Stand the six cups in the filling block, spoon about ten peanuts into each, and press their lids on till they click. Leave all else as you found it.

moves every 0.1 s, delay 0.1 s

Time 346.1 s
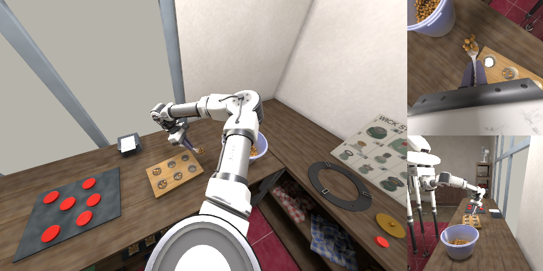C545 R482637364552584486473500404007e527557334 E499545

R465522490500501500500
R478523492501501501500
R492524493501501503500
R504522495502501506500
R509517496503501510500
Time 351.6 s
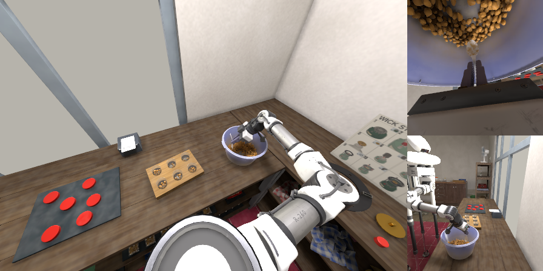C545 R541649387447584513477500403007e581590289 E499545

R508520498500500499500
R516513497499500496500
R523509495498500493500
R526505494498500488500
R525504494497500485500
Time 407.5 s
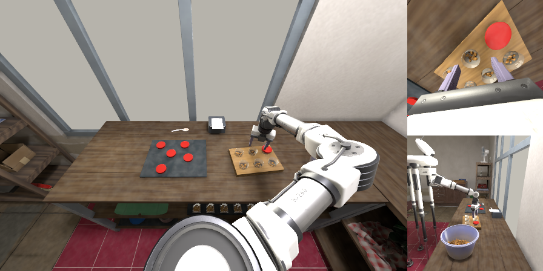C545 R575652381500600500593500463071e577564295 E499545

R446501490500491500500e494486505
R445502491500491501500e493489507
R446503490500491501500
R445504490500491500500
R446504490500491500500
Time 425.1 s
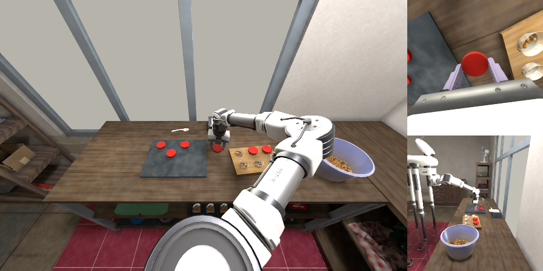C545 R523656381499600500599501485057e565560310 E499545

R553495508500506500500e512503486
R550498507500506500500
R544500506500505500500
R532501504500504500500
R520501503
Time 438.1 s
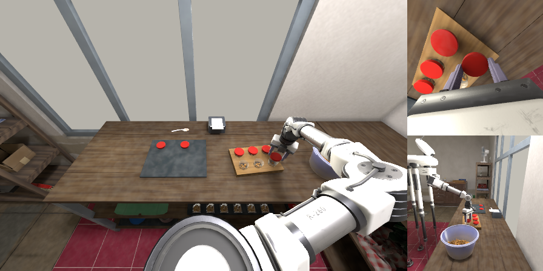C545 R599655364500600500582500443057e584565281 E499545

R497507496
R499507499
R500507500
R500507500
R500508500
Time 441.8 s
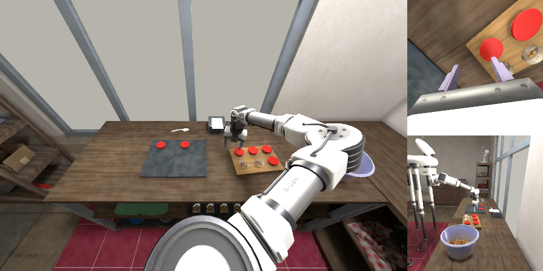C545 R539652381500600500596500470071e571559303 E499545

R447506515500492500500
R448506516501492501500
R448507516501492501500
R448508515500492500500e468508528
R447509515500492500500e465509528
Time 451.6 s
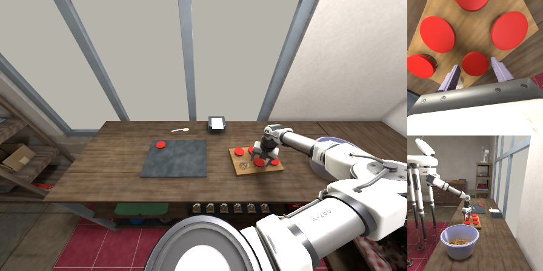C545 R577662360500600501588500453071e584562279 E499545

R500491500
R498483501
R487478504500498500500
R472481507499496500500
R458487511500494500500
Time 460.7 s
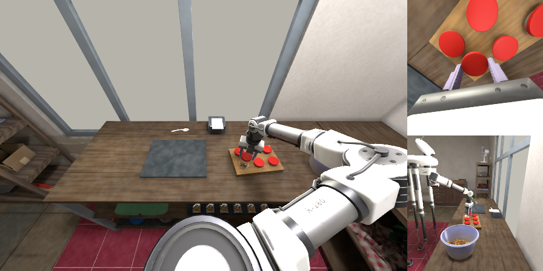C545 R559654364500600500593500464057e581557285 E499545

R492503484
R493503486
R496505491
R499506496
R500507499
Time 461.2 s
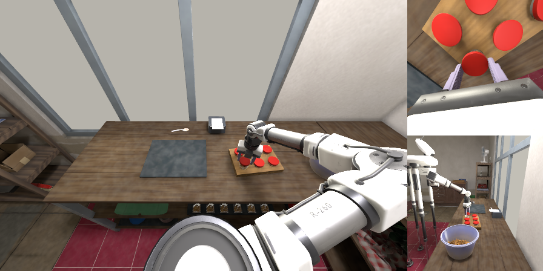C545 R555656358500600500593500464057e582556281 E499545

R500507500
R500508500
R500508500
R500508500
R500508500
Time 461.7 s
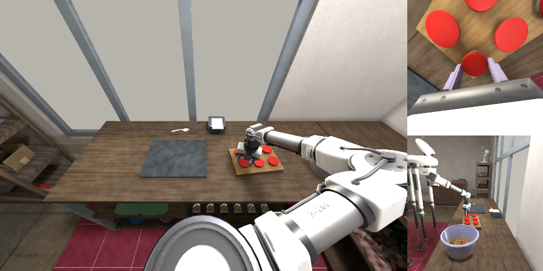C545 R555660357499600500593501464057e582558282 E499545

R499511500
R500510501500500500500
R499508500
hold
hold
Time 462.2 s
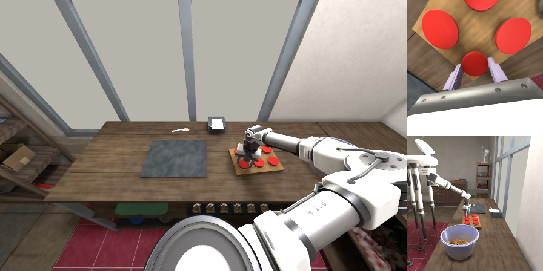C545 R556662358500600500593500464057e582560284 E499545

hold
hold
hold
R499502500500500500514
R499498500
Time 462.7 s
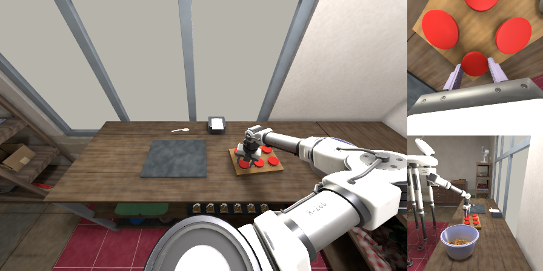C545 R556662358500600500593500464057e582560284 E499545

R499497500
hold
hold
hold
hold
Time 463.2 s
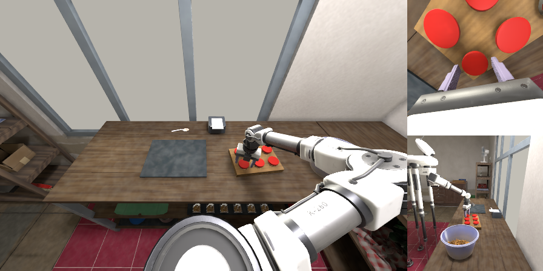C545 R555661357500600500593500464071e582559283 E499545

hold
hold
R500493500
R500485500500500500519e498490498
R500476502e497484496
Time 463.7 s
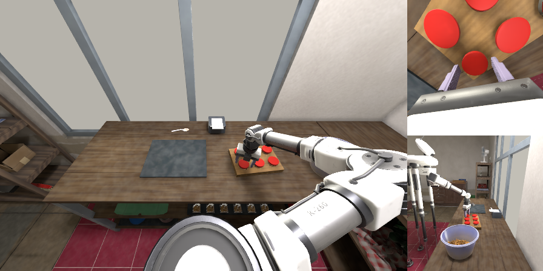C545 R555660357500600500593500464071e582558282 E499545

R500470507e496484498
R500467518e493487507
R500469528
R500473532499500501500
R499478529
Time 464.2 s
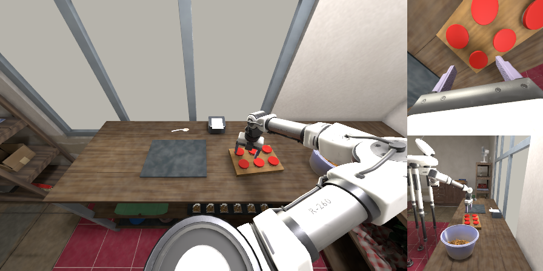C545 R555645364500600501593500464090e579551284 E499545

R499485522
R500490514
R500495507
R500498503
hold
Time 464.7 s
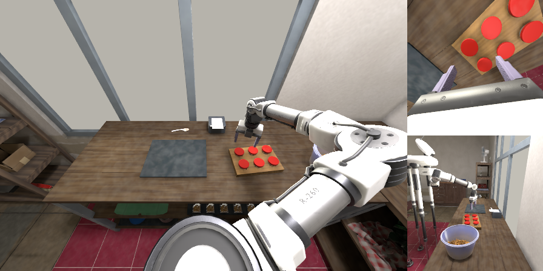C545 R555637375500600500593500464090e576551291 E499545

hold
hold
hold
hold
hold
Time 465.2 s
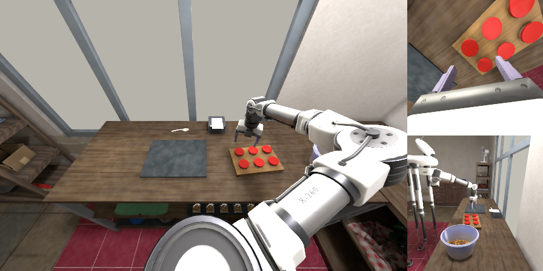C545 R555637375500600500593500464090e576551291 E499545

hold
hold
hold
hold
hold
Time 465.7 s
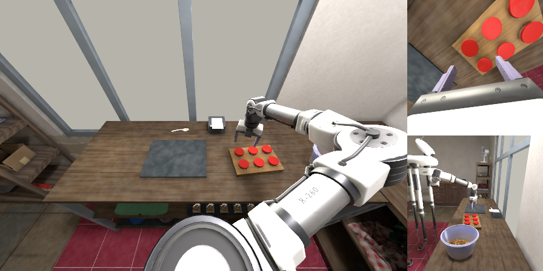C545 R555637375500600500593500464090e576551291 E499545

done
